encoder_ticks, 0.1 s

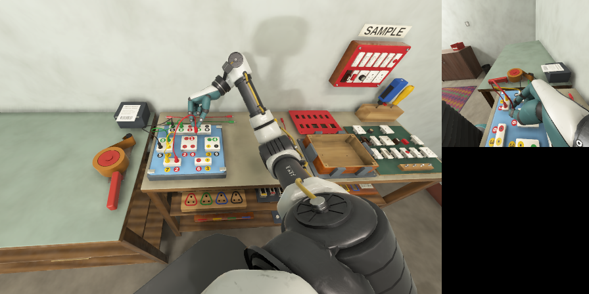R joints 43 39 87 98 -108 1, 482 -271 178, -48 52 -70, 73 68 1, 0, tips 15 40 125, 16 56 126, 7 45 65, -10 42 59, -22 41 53. Torso joints 284. Base. Head -38 46. Camera 96 -55 578, 48 -42 -77, -61 -79 5
2543,2489,3041,3165,817,2057,0,15,40,125,16,56,126,7,45,65,-10,42,59,-22,41,53,284,0,0,2048,1616,2573

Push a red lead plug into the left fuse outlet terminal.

2535,2410,3042,3039,830,2018,0,16,49,122,17,48,124,7,45,65,-10,42,58,-22,41,53,284,0,0,2048,1616,2573
